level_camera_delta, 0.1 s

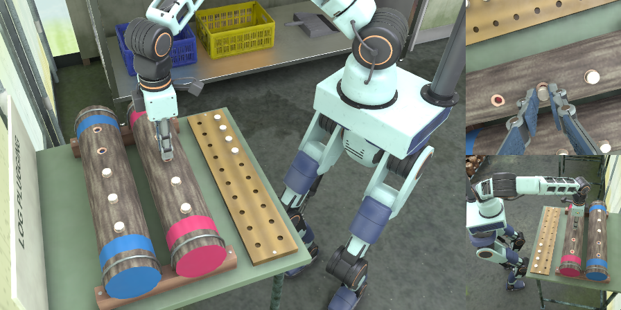R -157 716 736, -1 100 0, 34 0 -94, 18. Base. Camera 887, 0 71 70, 100 0 0

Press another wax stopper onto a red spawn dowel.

R500505500500500500482 B500500500
